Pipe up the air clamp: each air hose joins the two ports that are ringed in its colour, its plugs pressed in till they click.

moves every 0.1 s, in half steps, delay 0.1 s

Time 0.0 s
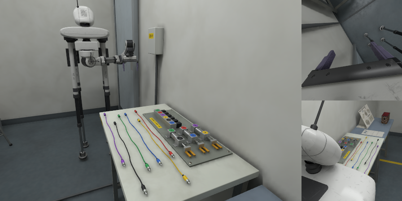C519 R459557637503600499401502489110e428540713

hold
B501499501
B502497502
B504494504
B506491506
B509488508
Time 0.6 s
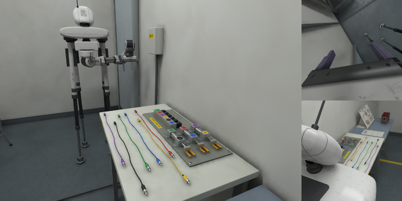C519 R459557637503600499401502488110e427540712

B511486511
B513483513
B515480515
B518477516
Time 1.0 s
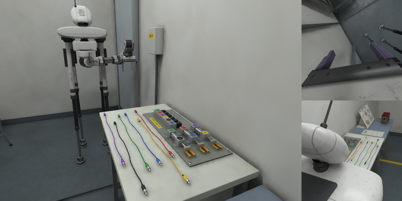C519 R457557634503600499401502485110e423540709

B520475518
B521472520
B523470522
B525468524
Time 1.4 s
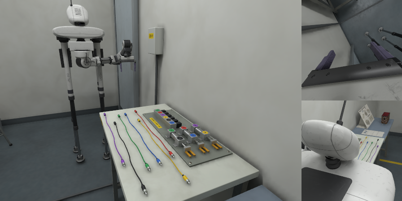C519 R454557630503600499402502480110e416540703

B527466526
B528463527
B529461528
B530460529
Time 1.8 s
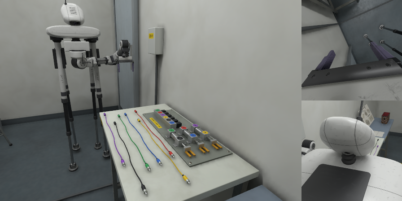C519 R450557624503600499404502473110e407540694

B532459531
B534458532
B535456532
B535455533
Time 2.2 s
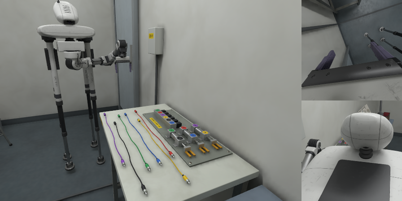C519 R445557616503600500406502465110e397540682

B535454534
B536454534
B537453534
B538453535
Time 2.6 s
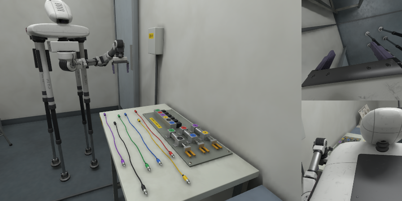C519 R441557607503600500410502456110e386540668

B537453536
B537453535
B537453535
B537453534
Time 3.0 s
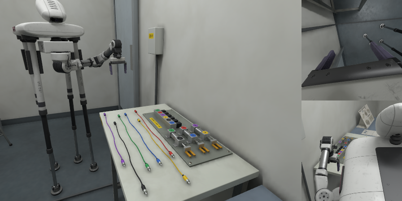C519 R438557597503600500415502447110e377540652

B536453534
B535454534
B535456533
B534457532
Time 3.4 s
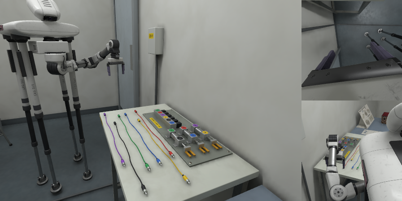C519 R436557586503600500421502439110e370540635

B533458531
B532459530
B531461529
B529462528
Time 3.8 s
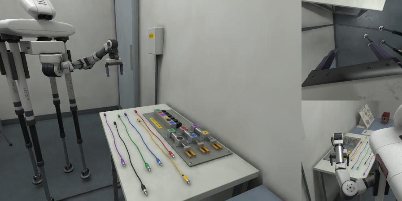C519 R435557577503600501426503432110e365540620

B527464526
B526466525
B524469523
B522471522
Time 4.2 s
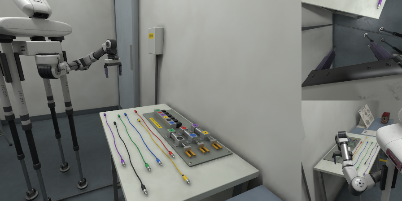C519 R434557569503600501432503427110e361540607

B520473519
B519476518
B517478516
B515481514
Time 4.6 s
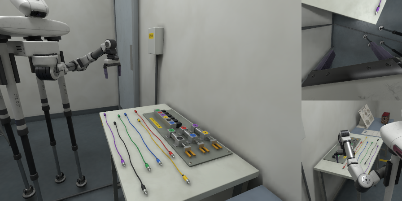C519 R434557563503600501436503423110e360540596

B512483512
B510487510
B508489508
B506493505
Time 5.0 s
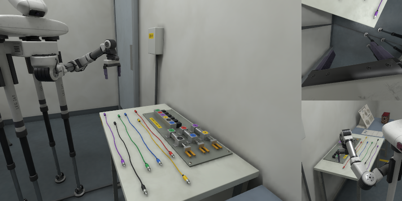C519 R435557559503600501439503421110e359540590

B503495503
hold
B501498502
B501496503
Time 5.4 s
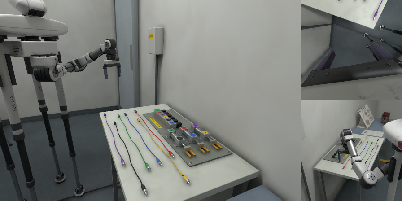C519 R435557558502600501440503420110e359540588

B502493506
B503489508
B504486510
B505483512
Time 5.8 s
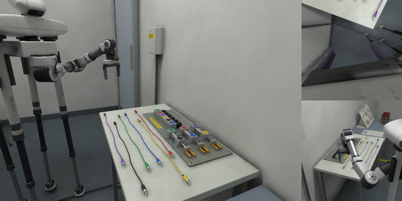C519 R434557558503600501441502419110e357540586

B506481515
B507478517
B508476519
B509473521
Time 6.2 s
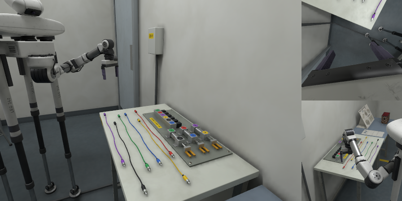C519 R431557555502600501444502417110e353540581

B509470523
B510468524
B511466526
B512464528
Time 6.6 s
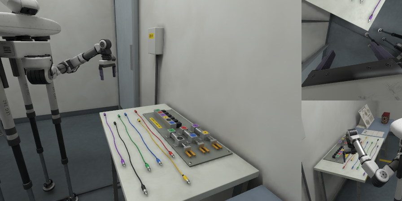C519 R427557551502600501450502414110e348540572

B512462529
B512460530
B513459532
B514457533
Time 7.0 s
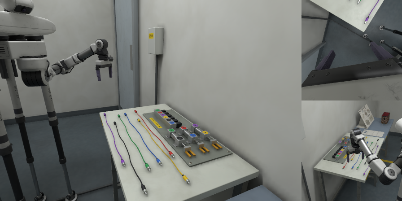C519 R423557546502600502457502410110e342540560

B515456534
B515455535
B515454536
B515453536
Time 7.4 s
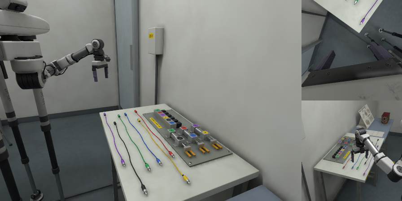C519 R418557539502600502466502406110e336540545

B515452536
B516452537
B516452537
B516452537
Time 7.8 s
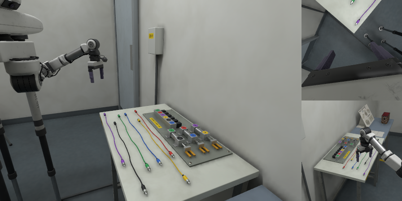C519 R413557531502600502476502403110e331540529

B515452537
B515453537
B515453536
B515454535
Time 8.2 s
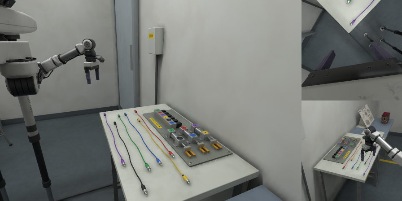C519 R409557523502600502486503401110e328540512

B515455535
B515456534
B514457533
B513459532
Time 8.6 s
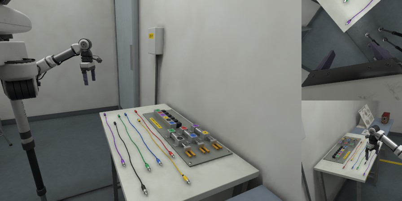C519 R407557515501600502496502400110e327540496

B513461531
B512462529
B512464527
B511466526
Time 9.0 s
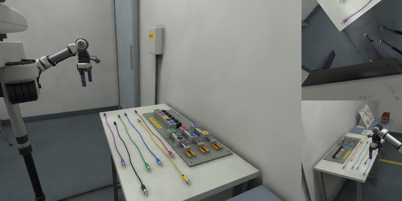C519 R405557508501600503505502400110e327540481

B510468525
B509470523
B508473520
B507476518
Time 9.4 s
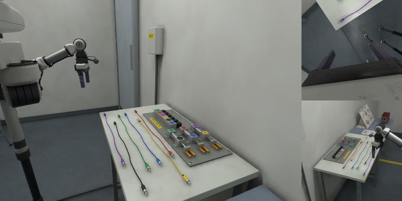C519 R404557502501600503512502401110e329540470

B507479517
B506481515
B505484512
B504487510
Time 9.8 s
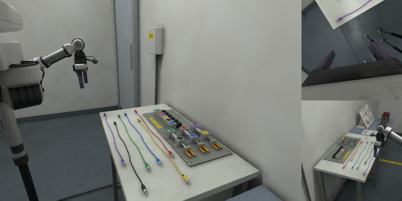C519 R404557498501600503517503401110e330540462

B503490508
B502493506
B501496503
hold
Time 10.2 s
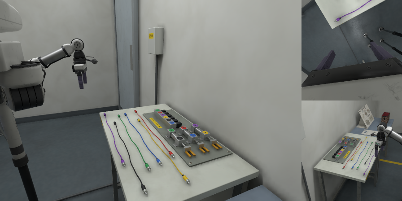C519 R404557495501600503519503402110e331540458

hold
hold
R502500499
R508502497499500498500
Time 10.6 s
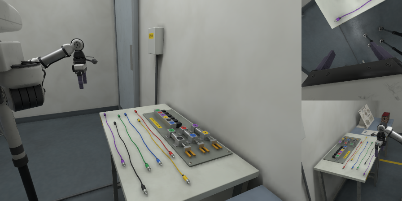C519 R404557495501600503520502402110e331540458

R518504495497500495500e502498503
R529504493495498492500e503498505
R540504488494498487500e504496507
R550508482492496484500e507498507
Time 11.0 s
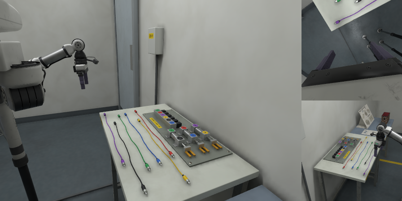C519 R407558494504600501520500402110e331539459

R561508477488496482500
R570506472483494478500e512496511
R580502465479492475500
R585500459476490475500
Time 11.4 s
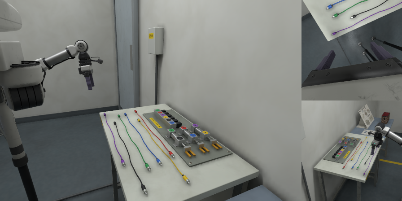C519 R419559490517598493522489403110e334539461

R596496453473488472500
R601490449467484471500
R603482443460480471500
R606476439455478472500
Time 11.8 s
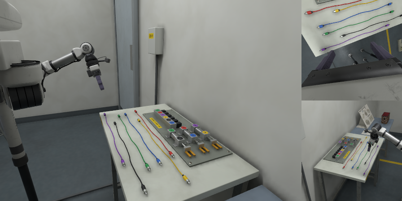C519 R438559481536590477527467409110e340544466

R609468437449474473500e504434507
R610458441443470475500e489390498
R605450449436464479500e508420505
R607444455430462481500e526480514
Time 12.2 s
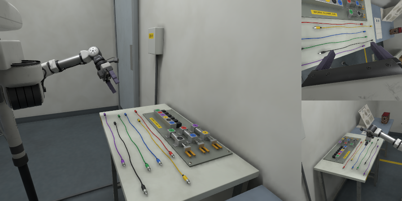C519 R460552468557570458532433432110e344536468

R609442465425460487500e534488519
R606442479421458492500e536488519
R602444496414454496500e535488518
R600454514410450501500e537488517
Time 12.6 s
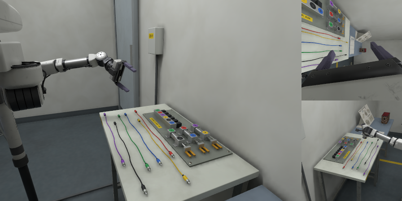C519 R483541460576538448536408484110e351532472

R594468532406448506500e537492517
R591484548405446511500e540492517
R583508563403442515500e543486515
R575526568405442519500
